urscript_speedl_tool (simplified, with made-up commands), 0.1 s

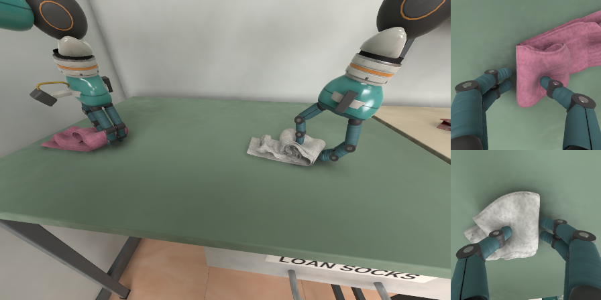R 200 191 284, -15 98 13, 73 20 -65, 42, tips 0 -30 145, 12 29 147, -12 29 146. L -307 192 344, -17 98 10, -84 -20 51, 42, tips 0 30 145, 12 -29 146, -12 -29 146. Base. Head 9 36. Camera 359, 0 58 81, 100 0 0

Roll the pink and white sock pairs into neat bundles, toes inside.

right: speedl(in_tool([0.003, 0.005, 0.014, 0.00, 0.00, 0.00]), a=5)
right: rq_move(169)
right: set_thumb([0.000, 0.000, 0.000])
right: set_index([0.000, 0.000, 0.000])
right: set_middle([0.000, 0.000, 0.000])
left: speedl(in_tool([0.001, -0.001, 0.014, 0.00, 0.00, 0.00]), a=5)
left: rq_move(169)
left: set_thumb([0.000, 0.000, 0.000])
left: set_index([0.000, 0.000, 0.000])
left: set_middle([0.000, 0.000, 0.000])
set_base([0.000, 0.000, 0.00])
set_head([0.00, 0.00])
